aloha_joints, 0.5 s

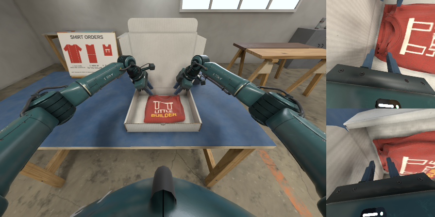R joints 78 19 -67 58 -100 70 -61, 664 -75 76, 31 41 -86, -94 0 -34, 34. L joints 79 20 -69 59 -98 70 -59, 659 72 75, 30 -41 -86, -95 -1 -33, 35. Torso joints 289. Base. Head 0 42. Camera 113 0 424, 74 0 -67, 0 -100 0
[1.379, 0.347, -1.210, 1.029, -1.711, 1.214, -1.026, 0.31, 1.365, 0.334, -1.168, 1.004, -1.741, 1.228, -1.066, 0.31, 0.289, 0.000, 0.000, 0.000, 0.001, 0.733]

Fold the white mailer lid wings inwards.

[1.423, 0.385, -1.193, 1.083, -1.686, 1.279, -0.996, 0.31, 1.410, 0.371, -1.154, 1.061, -1.716, 1.294, -1.033, 0.31, 0.289, 0.000, 0.000, 0.000, 0.001, 0.734]
